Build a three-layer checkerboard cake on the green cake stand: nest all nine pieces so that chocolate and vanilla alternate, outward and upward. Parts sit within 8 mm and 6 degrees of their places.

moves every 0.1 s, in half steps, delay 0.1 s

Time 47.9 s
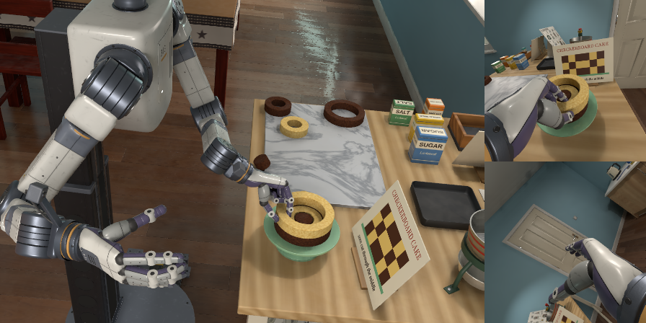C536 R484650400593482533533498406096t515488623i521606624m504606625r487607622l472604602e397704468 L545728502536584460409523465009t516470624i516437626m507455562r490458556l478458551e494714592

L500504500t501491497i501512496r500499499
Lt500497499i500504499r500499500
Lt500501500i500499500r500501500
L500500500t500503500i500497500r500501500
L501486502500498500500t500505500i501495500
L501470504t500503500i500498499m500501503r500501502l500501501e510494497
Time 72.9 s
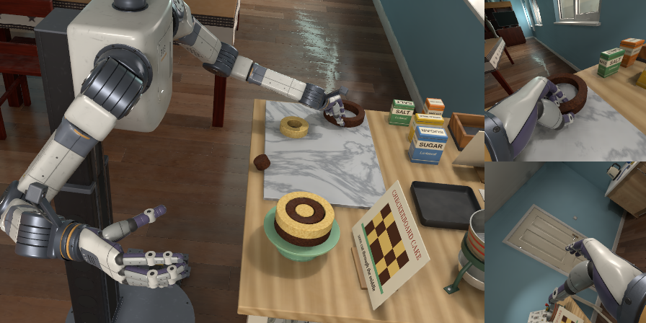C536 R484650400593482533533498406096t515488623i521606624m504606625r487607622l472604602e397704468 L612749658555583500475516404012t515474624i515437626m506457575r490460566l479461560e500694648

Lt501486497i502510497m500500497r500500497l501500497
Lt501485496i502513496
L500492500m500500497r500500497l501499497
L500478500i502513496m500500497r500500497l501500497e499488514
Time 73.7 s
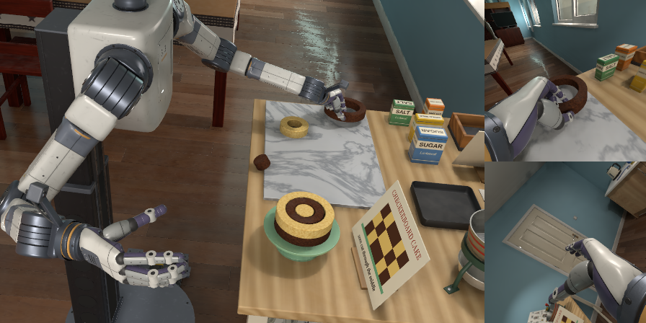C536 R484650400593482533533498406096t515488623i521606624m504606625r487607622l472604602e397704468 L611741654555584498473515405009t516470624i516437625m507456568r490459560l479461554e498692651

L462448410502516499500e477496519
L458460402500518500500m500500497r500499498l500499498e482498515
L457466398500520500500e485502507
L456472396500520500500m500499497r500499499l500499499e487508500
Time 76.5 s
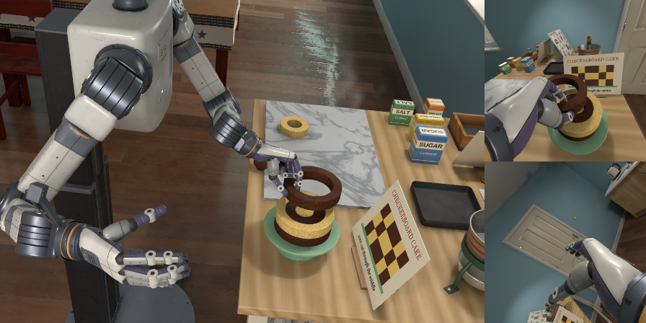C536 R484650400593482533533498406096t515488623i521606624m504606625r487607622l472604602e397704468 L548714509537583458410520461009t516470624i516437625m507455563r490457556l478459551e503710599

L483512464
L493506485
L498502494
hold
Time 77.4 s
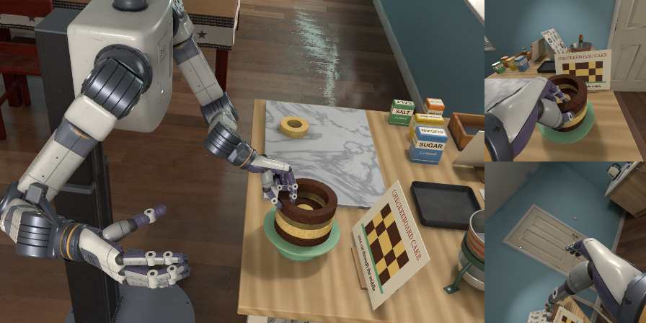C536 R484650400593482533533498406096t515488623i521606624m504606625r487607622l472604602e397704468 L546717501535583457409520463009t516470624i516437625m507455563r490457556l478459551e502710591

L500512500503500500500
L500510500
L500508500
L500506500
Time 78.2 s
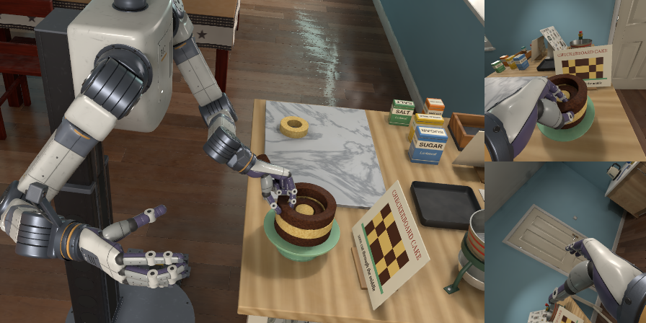C536 R484650400593482533533498406096t515488623i521606624m504606625r487607622l472604602e397704468 L546720501535584458409519464009t516470624i516437625m507455563r490457556l478459551e501711591

L500502500500500500500t500493498i501507498
Lt501500500i500501500
Lt500502500i500498500
L500498500t500504500i500496500
L500484500t499507500i500493500m500500502r500501502l500500501
L500468503500498500500t500502500i500498500m500501505l500501504
L501450520498494501500t500511500i500488500m500502507r500502506l500501503e514490499
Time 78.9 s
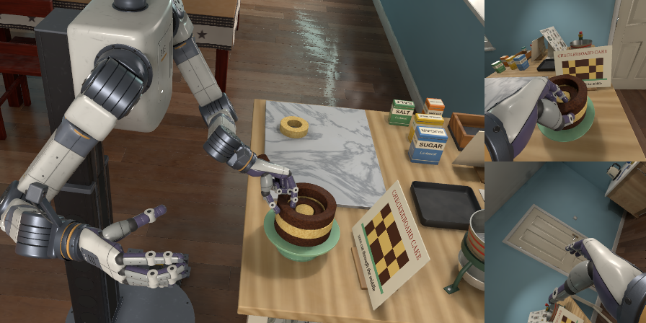C536 R484650400593482533533498406096t515488623i521606624m504606625r487607622l472604602e397704468 L546718501535584458409519463018t515476624i515431625m507455564r490458557l478459552e501710591

L503440541498490501500t500521500i500478500m500501507r500501504l501503504
L509452573497486503500t500528500i500468499m500500506l501501503
L509478599497482503500t500528498i500474498r500500502l501501503e496508561
L509500612497480503500i500485498r500500502e488510580
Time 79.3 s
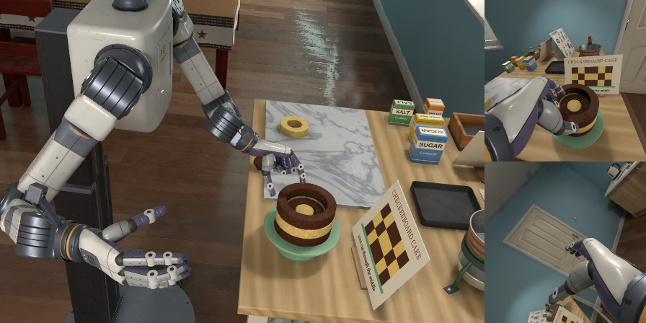C536 R484650400593482533533498406096t515488623i521606624m504606625r487607622l472604602e397704468 L546708512537584459412517456054t515499625i515404626m507457572r490459562l479461557e503709593

L509510612497480503500m500500501r500500502l500500502e482508585
L509518612497480503500r500500502e473508590
L511524610497480503500r500500502e467504589
L509528612497478503500l500500501e463500590
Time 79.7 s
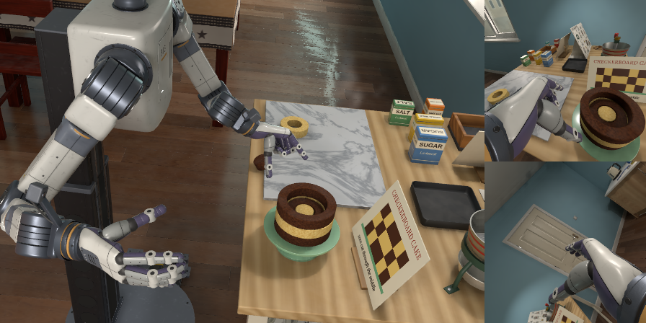C536 R484650400593482533533498406096t515488623i521606624m504606625r487607622l472604602e397704468 L548711535541583462418515444072t515512623i515395624m507457574r490459564l478461559e499711610

L510528609497478503500r500501501e462494589
L510528609497480503500r500501501e459490588
L511528610497480503500e457484590
L511530610497480503500e458478587
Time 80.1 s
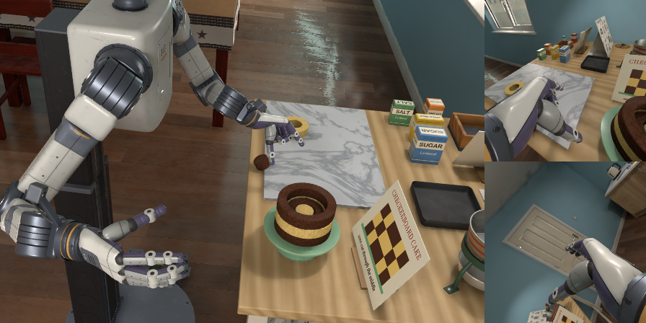C536 R484650400593482533533498406096t515488623i521606624m504606625r487607622l472604602e397704468 L550716557544583466427512433072t515513623i515395624m507457574r490460566l478461559e491710629

L510530609497480503500e458472584
L510528609497480503500e457466580
L510528609497480503500e457460577
L511530610497478503500e459456573
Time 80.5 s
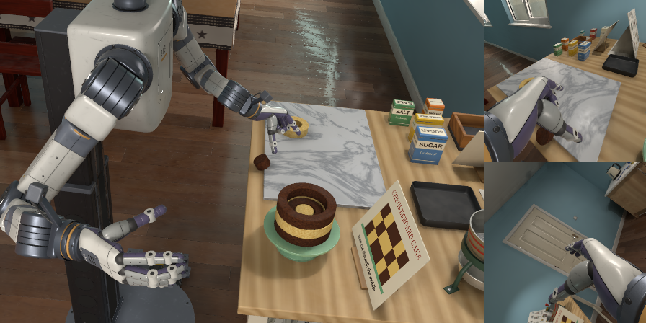C536 R484649400593482533533498406096t515488623i521606624m504606625r487607622l472604602e397704468 L553722580547583470437508423072t515513623i515395624m507457574r490460566l478461559e482705646

L510530609497478503500e462452567
L511528610497480503500e463448565
L510528609497480503500e466446559
L510528609497480503500e469444554
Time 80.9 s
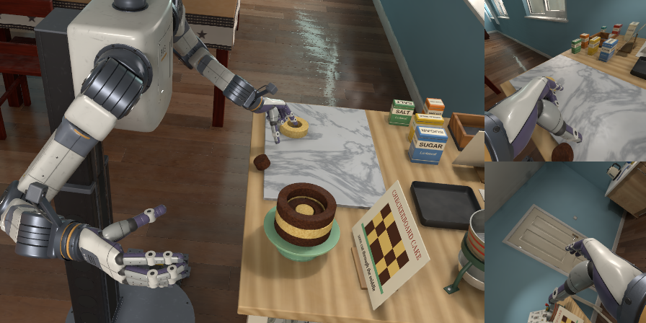C536 R484650400593482533533498406096t515488623i521606624m504606625r487607622l472604602e397704468 L555728602549583475448505415072t515513623i515395624m507457574r490460566l478461559e474695661

L510528609497480503500e474444547
L511528610497480503500e479444543
L511528610497478503500e483444540
L508526607497480503500
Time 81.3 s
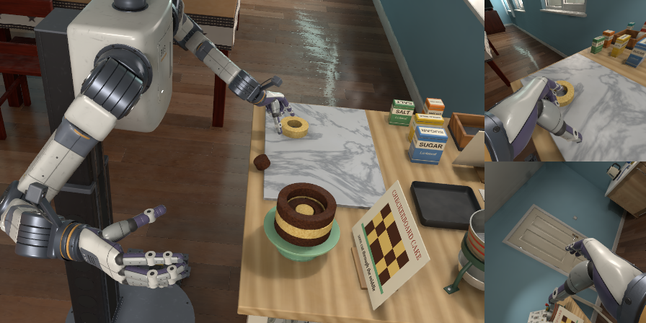C536 R484650400593482533533498406096t515488623i521606624m504606625r487607622l472604602e397704468 L557734625551584480461502408072t515513623i515395624m507457574r490460566l478461559e468683671

L509524605497484503500
L507518580498490501500
L505512550
L502506524
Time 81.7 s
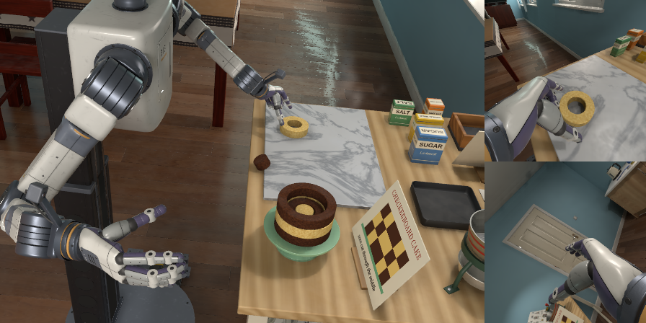C536 R484649400593482533533498406096t515488623i521606624m504606625r487607622l472604602e397704468 L558739643552584483470500405072t515513623i515395624m507457574r490460566l478461559e466673677

L503502513500498500500
L501500504
hold
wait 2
L510504497
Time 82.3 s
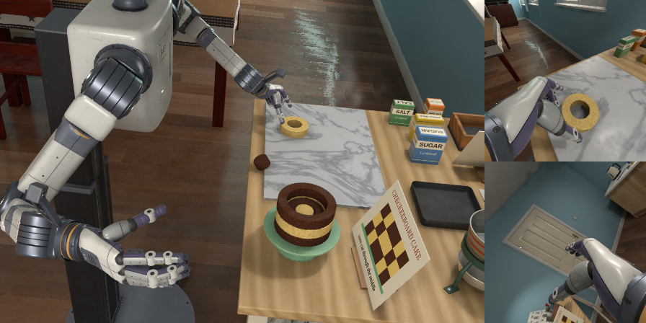C536 R484650400593482533533498406096t515488623i521606624m504606625r487607622l472604602e397704468 L559739646552584484471500404072t515513623i515395624m507457574r490460566l478461559e465671678

L522508495
L534514490
L539520488
L532530489
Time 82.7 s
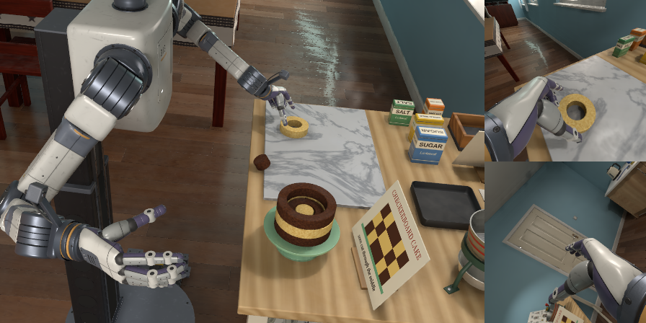C536 R484650400593482533533498406096t515488623i521606624m504606625r487607622l472604602e397704468 L562741645552584484471500404072t515513623i515395624m507457574r490460566l478461559e467676675

L521538493
L507532496
L501520502t500489502i500504502e503508495
hold
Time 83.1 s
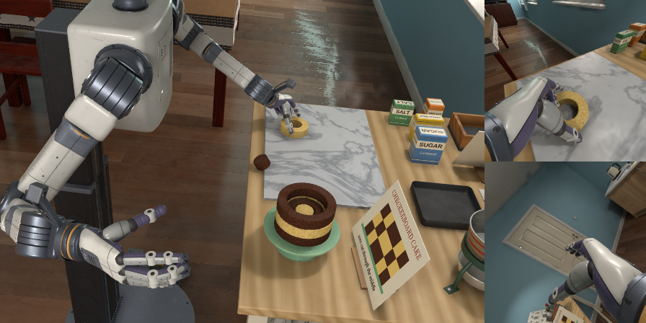C536 R484650400593482533533498406096t515488623i521606624m504606625r487607622l472604602e397704468 L567746643552584484471500404072t515513623i515395624m507457574r490460566l478461559e469684671

L500500500i500505501
L500498500t499495501i500507502
Lt499492502i500513504m500500498r500499498l501499498
Lt500487502i500517504m500500497r500500497
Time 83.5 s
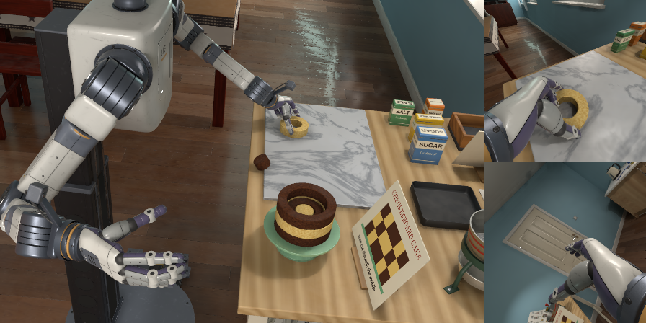C536 R484650400593482533533498406096t515488623i521606624m504606625r487607622l472604602e397704468 L567748643552584484471500404066t515507624i515397624m507457574r490460566l478461559e469683671

Li500515503m500500497l501499497
Lt501485503m500500497r500500497
Lm500500497r500500497l500500498
Lm500500497r500500497l500500498
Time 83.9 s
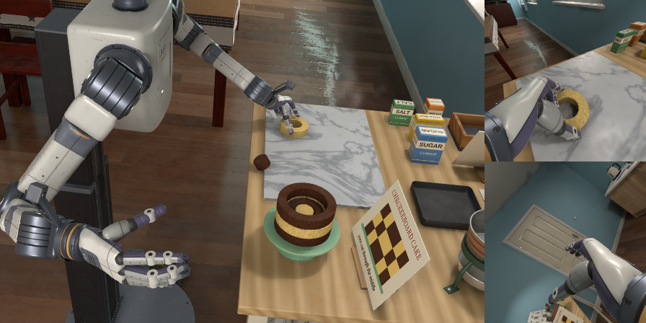C536 R484650400593482533533498406096t515488623i521606624m504606625r487607622l472604602e397704468 L567748643552584484471500404065t515508624i515399625m507457570r490460562l479460556e469683671

L500494500
L500480497m500500497r500500497l500499498
L501464486501504502500
L499450464500508500500
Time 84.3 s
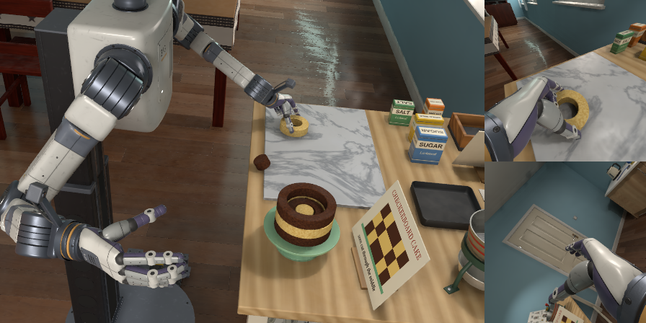C536 R484650400593482533533498406096t515488623i521606624m504606625r487607622l472604602e397704468 L567745643552584484471500404065t515508624i515399625m507456566r490460559l479459554e469683671

L497444440500512500500m500499497r499499498l500499498
L496442417500516500500e519506492
L496446402500520500500e526516484
L497452396500522500500m500499499r500498499l500500499e528526477
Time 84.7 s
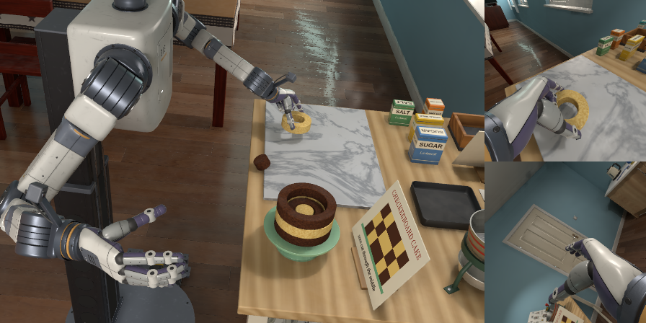C536 R484649400593482533533498406096t515488623i521606624m504606625r487607622l472604602e397704468 L566736632550584480464500407066t515508624i515399625m507456563r490459557l478458552e471682671

L496456394500522500500e530534470
L497458393500522500500e535536463
L497462393500522500500e539536460
L497462393500524500500
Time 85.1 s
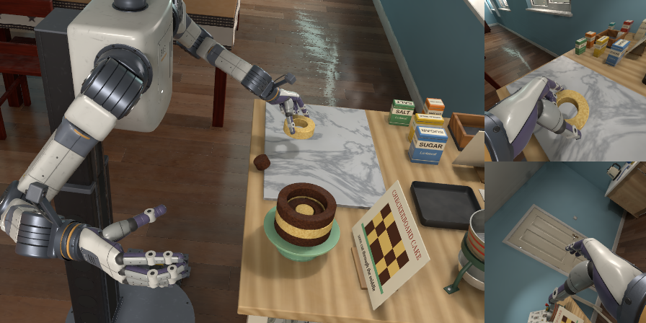C536 R484649400593482533533498406096t515488623i521606624m504606625r487607622l472604602e397704468 L566725608546584472448500414066t515508624i515399625m507455562r490457556l478458551e477688666

L497464393500524500500
L496464392500522500500
L496466392500522500500e550534438
L496466389499522498500e553526435
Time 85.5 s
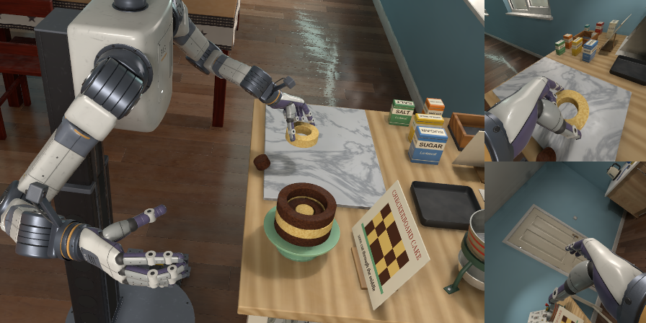C536 R484650400593482533533498406096t515488623i521606624m504606625r487607622l472604602e397704468 L565718586541584465436500423066t515508624i515399625m507455562r490457556l478458551e486696655

L498468390499524498500
L496470392498522501500
L496470392498522501500
L496472389500522500500e553510423
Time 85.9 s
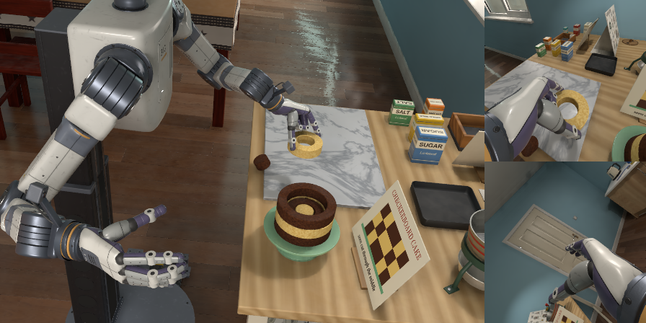C536 R484650400593482533533498406096t515488623i521606624m504606625r487607622l472604602e397704468 L564712564535584459424500435066t515508624i515399625m507455562r490457556l478458551e497701641

L496476389500524500500e550504422
L497480386500524500500e546502421
L496486389500522500500e537502420
L498492388499522498500e532498419
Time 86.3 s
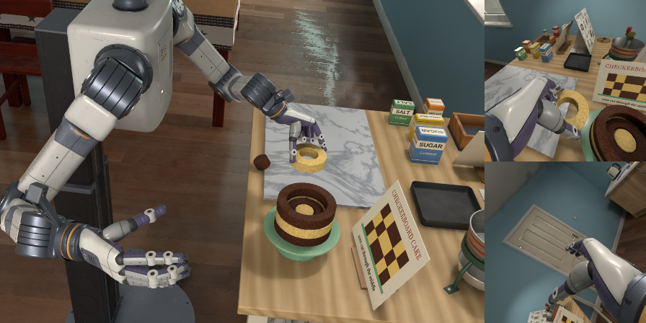C536 R484650400593482533533498406096t515488623i521606624m504606625r487607622l472604602e397704468 L563708541528584454415500447066t515508624i515399625m507455562r490457556l478458551e507703624

L496500389499522498500e526498421
L496506389500520500500e522496422
L496510407498514501500e515496433
L498508434498508501500
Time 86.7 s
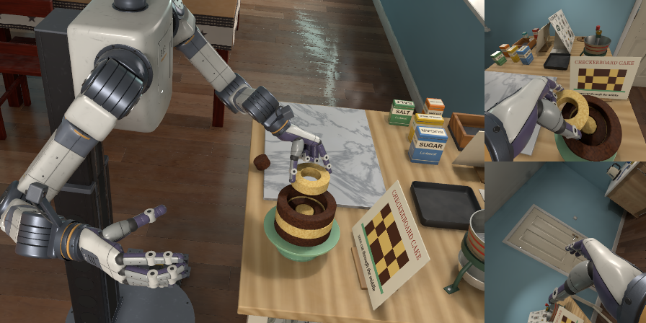C536 R484650400593482533533498406096t515488623i521606624m504606625r487607622l472604602e397704468 L562708518522584451408500460066t515508624i515399625m507455562r490457556l478458551e512702608

L498508463500504500500
L499502483499502498500
L499500493
hold
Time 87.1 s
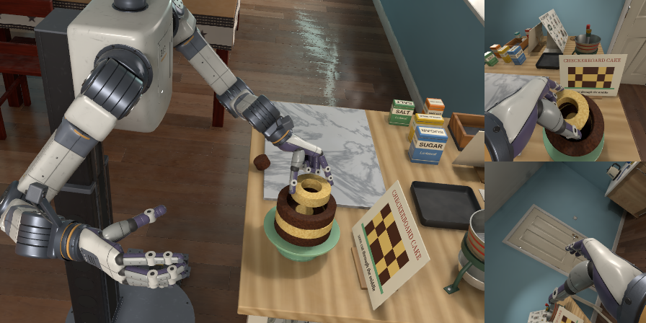C536 R484650400593482533533498406096t515488623i521606624m504606625r487607622l472604602e397704468 L562709511520584450407500463066t515508624i515399625m507455562r490457556l478458551e513702601

L500500500
hold
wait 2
L496502493
L492502484
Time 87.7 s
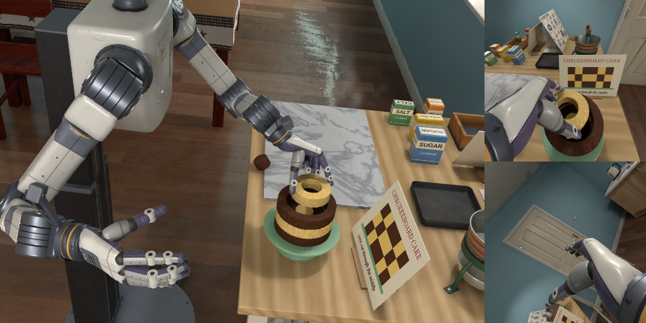C536 R484650400593482533533498406096t515488623i521606624m504606625r487607622l472604602e397704468 L562709511520584449407500463066t515508624i515399625m507455562r490457556l478458551e513702601

L492504481
L494506487
L496508493
L497508497
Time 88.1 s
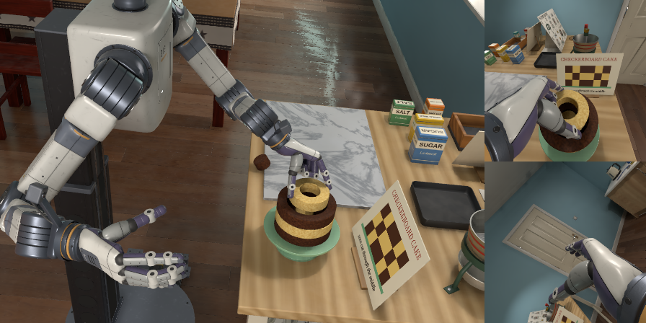C536 R484650400593482533533498406096t515488623i521606624m504606625r487607622l472604602e397704468 L561710507520584450407500462066t515508624i515399625m507455562r490457556l478458551e513703598

L499510498
L499512498
L500514500
L500512500
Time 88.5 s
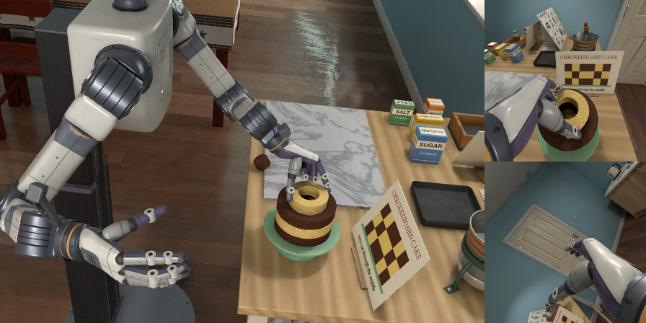C536 R484650400593482533533498406096t515488623i521606624m504606625r487607622l472604602e397704468 L560712507520584450407500463066t515508624i515399625m507455562r490457556l478458551e512703598

L501510502
L501508502
hold
hold
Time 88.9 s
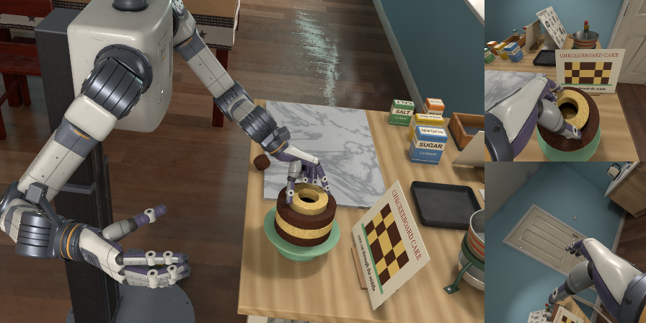C536 R484650400593482533533498406096t515488623i521606624m504606625r487607622l472604602e397704468 L561715507520584450407500463066t515508624i515399625m507455562r490457556l478458551e511704598

hold
L499502498t500493502i500507502
Lt499500500i500501500
Lt500502500i500498500
L500496500t500503499i500496499
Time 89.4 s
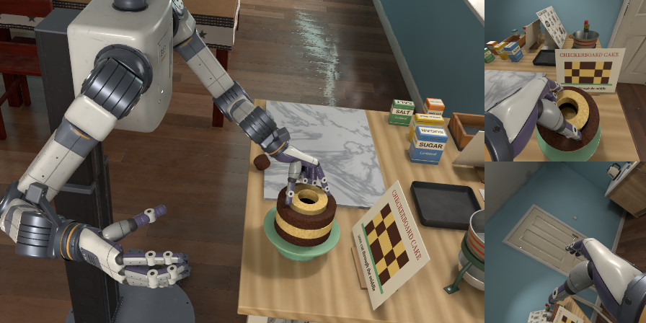C536 R484650400593482533533498406096t515488623i521606624m504606625r487607622l472604602e397704468 L560715507520584450407500463068t515509624i515398625m507455562r490457556l478458551e511704598

L500482500t500504499i500495499m500501503r500501502l500501501
L498464504t500494500i500508501m500502512r500502510l501503509e513488497
L492446525498496501500t500488501i500511502e514488507
L484442550496492501500t500486501i500516501r500501507l501501506e508494525
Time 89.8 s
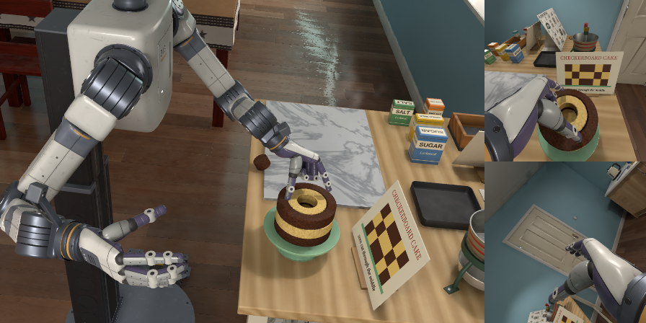C536 R484650400593482533533498406096t515488623i521606624m504606625r487607622l472604602e397704468 L560710508521584449407500462066t515509623i515400625m507457570r490459562l478461556e512703598

L471466578494488502500t500490501i500513500e488508551
L465494602493484501500i500510500e469520578
L461520613493484501500t500497498e450526596
L461532610493484501500t500503499i500503500e439522602
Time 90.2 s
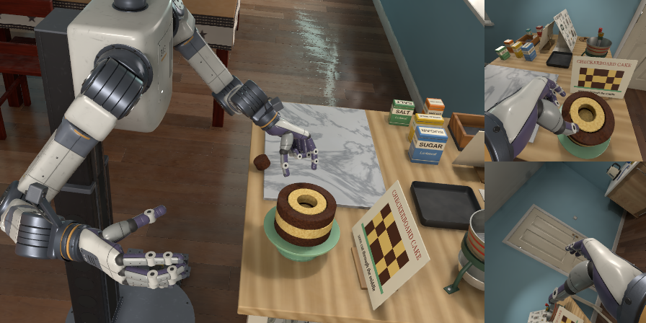C536 R484650400593482533533498406096t515488623i521606624m504606625r487607622l472604602e397704468 L554704524525582448411498454045t515496625i515415625m507457574r490460566l479461559e510704608

L461542610493484501500t500497500i500507500m500500499r500500499l500500499e429516608
L463546606493484501500t500495500i499500500m499500500r499500500l500500501e424506609
L463548606491484502500t500495500i500498500r500500501l500500501e420494610
L463546603491484502500t500496500r500500501e417482610
